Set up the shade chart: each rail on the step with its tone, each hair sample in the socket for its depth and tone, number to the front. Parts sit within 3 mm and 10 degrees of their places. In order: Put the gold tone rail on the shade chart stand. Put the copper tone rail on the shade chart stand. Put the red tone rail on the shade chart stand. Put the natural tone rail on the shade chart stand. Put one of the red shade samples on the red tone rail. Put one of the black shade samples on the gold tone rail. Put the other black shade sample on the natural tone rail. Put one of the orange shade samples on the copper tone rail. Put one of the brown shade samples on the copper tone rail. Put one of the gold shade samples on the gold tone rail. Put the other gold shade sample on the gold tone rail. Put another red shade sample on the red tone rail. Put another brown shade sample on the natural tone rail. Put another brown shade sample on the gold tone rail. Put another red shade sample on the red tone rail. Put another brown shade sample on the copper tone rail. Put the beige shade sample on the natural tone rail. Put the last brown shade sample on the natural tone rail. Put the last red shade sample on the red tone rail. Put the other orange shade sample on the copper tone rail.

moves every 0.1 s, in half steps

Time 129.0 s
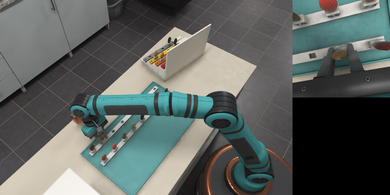C554 R452763382527594479438500421025

R502470500
R502460502
R505458505
R515458524
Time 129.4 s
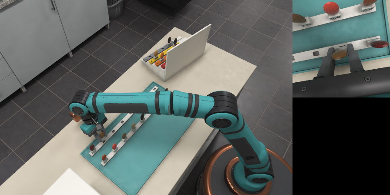C554 R452759382527594479438500421025

R527456547500502500500
R540456573500504500500
R551458592500504500500
R557462603500504500500
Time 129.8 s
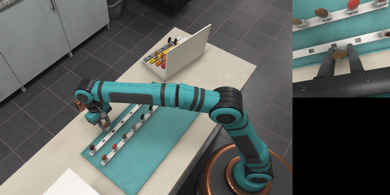C554 R458750394527594478437500422025

R557466607500504500500
R559470607502504500500
R559472607502504500500
R559472607
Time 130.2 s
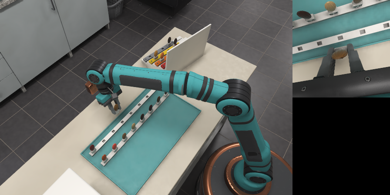C554 R468745414526594478435500424025

R559470609500504500500
R559472607500504500500
R559472607500504500500
R559472607502504500500
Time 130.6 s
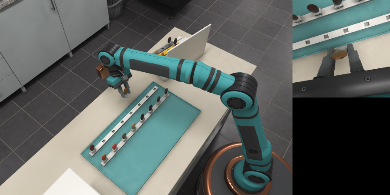C554 R479740435525594476433500426025

R557472607
R557472607502504500500
R559472609
R559472609500504500500
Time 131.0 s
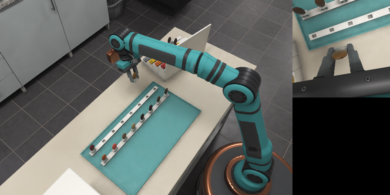C554 R489735455525594476431500428025

R559472607500504500500
R559472607500504498500
R559472607502504500500
R559472609502504500500
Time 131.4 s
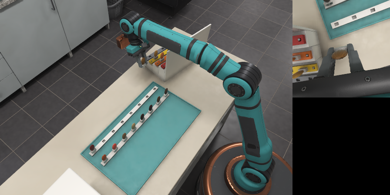C554 R499731476524594475429500430025

R559472607500504500500
R559476607500504500500
R559480607
R561490607502504498500
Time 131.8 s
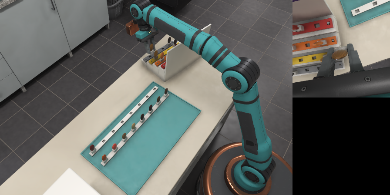C554 R510726496523594475427499432025

R563504604500504498500
R563532594500504500500
R559556579
R548578552502502500500
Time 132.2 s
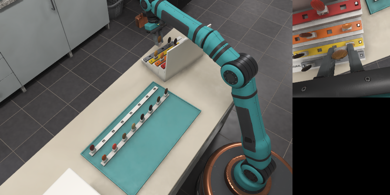C554 R521732514522594474425499434025

R536586527
R523576509
R514554498
R505528495
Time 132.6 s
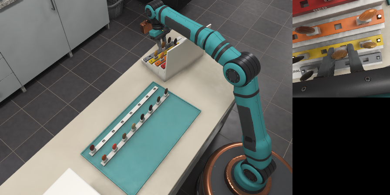C554 R526746518523594474425500434025

hold
R500500498
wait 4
R500498498
hold
R499498496
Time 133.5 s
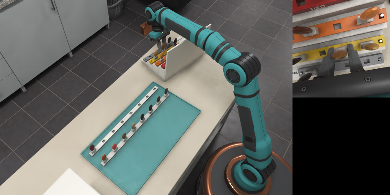C554 R526748518523594474425500434025

hold
R500496498
hold
hold
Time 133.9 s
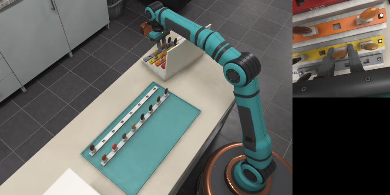C554 R526748518523594474425500434025

R500500500
R498504500
R498508500
R500510498
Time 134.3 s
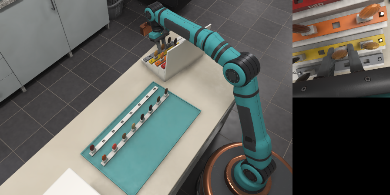C554 R525749518523594474425500434025

R502510498
R502510498
R502512498
R502512498
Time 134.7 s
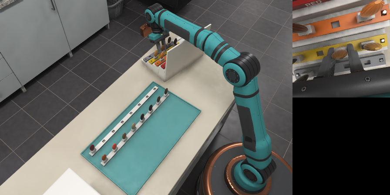C554 R525752518523594474425500434025

R502512498
R500508498
hold
hold
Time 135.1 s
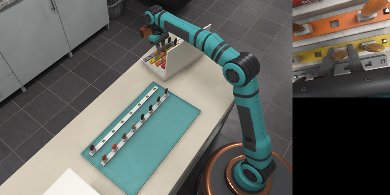C554 R525753518523594474425500434025

R502498500
hold
hold
R502498498500500500513
hold
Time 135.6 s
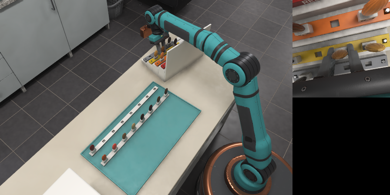C554 R526753518523594474425500434026

hold
hold
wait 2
R500472498
R500444498
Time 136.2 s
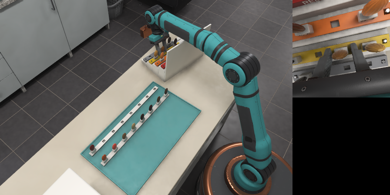C554 R526753518523594474425500434038

R500414498
R499400494
R491392479
R478394461
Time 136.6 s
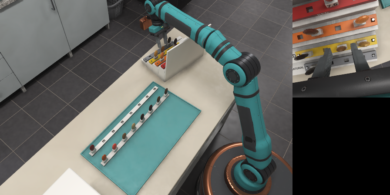C554 R525735517522594475425500434038

R462416432500498500500
R451442410500496500500
R441470395
R439490391500496500500
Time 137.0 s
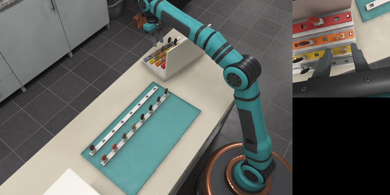C554 R516723502523594475426500433038

R439506391500496500500
R438514389498496500500
R438514389498496500500
R439518391
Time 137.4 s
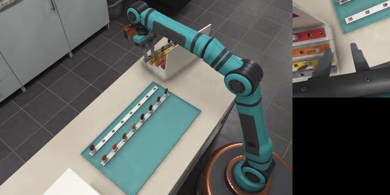C554 R505725482524594476428500431038

R439520393500496500500
R441520391
R441516391500496502500
R441516391
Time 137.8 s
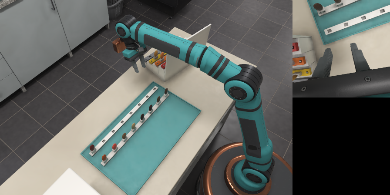C554 R493730461525594476430501429038

R439518393498496502500
R441520393498496500500
R439520393
R441516391500498500500
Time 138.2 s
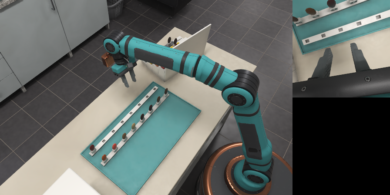C554 R481734441525594477431501427038

R441516393500496502500
R441518393
R441518393498496500500
R439520393498496500500
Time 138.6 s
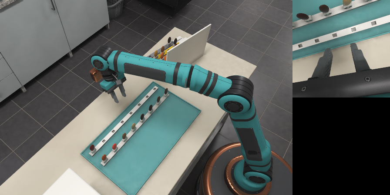C554 R470737421526594478433501426038

R441518393
R441518393500496502500
R441518391
R439518391498496500500
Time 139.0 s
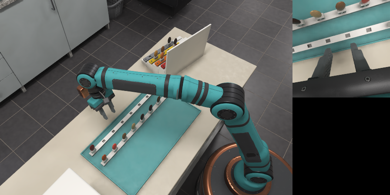C554 R458741400526594479435501424038

R441518393
R441518395498496500500
R444516399
R449514406
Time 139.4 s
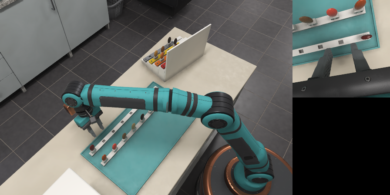C554 R447745381527594479437501422038

R459512425500498500500
R473508447
R488502471
R497498490
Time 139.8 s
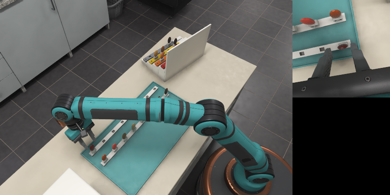C554 R441748370528594479438501422038

R502494498498500502500
R502496500
hold
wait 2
R504496501
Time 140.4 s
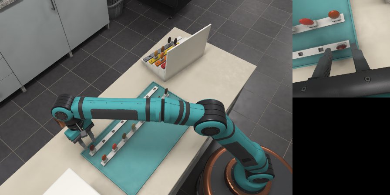C554 R441748369527594479438500422038

R506496503
hold
hold
hold
